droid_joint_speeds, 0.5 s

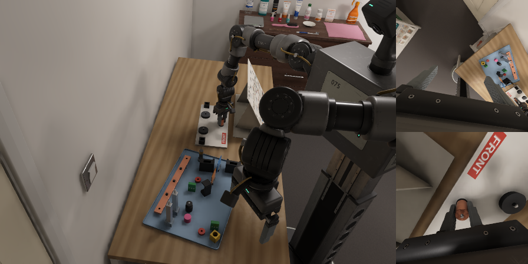R joints 20 83 -102 83 -8 1 168, 124 -668 821, 0 0 -100, 97 24 0, 26. L joints 128 8 -128 70 -75 45 145, 608 177 1339, 0 0 -100, 0 -100 0, 110. Torso joints 923. Base. Camera 929 482 1952, -37 -65 -66, -89 46 5

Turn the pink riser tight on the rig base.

[0.01, 0.00, -0.02, 0.00, 0.00, 0.00, -0.42, 0.67, 0.00, 0.00, 0.00, 0.00, 0.00, 0.00, 0.00, 0.00, 0.000, 0.000, 0.000, 0.000]
